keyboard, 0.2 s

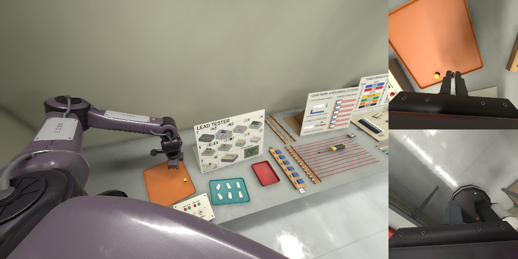R 447 599 -159, 0 100 1, -46 1 -89, 0. L -97 658 297, 0 100 0, 2 0 100, 8. Base. Head 20 50. Camera 756, 0 77 64, 100 0 0

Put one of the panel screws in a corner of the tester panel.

L> d2 s47 x8
